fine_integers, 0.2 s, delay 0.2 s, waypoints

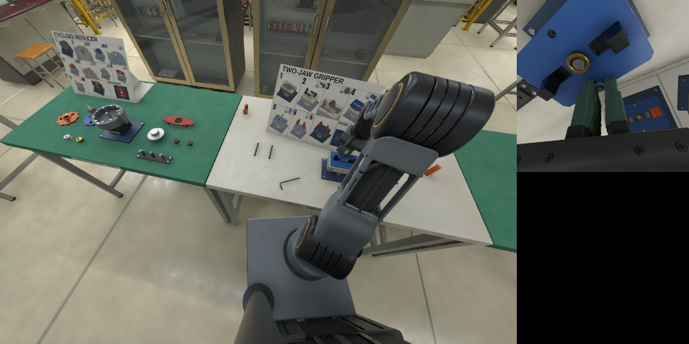R 421 -223 98, 1 -1 -100, 68 74 0, 9. Base. Camera 7 163 661, 51 -3 -86, -5 -100 0
42123,-22254,9779,11346,29153,-41,885,0,0,0

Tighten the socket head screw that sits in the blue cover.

40951,-22636,9758,23624,20582,39,2386,-6,-1,5
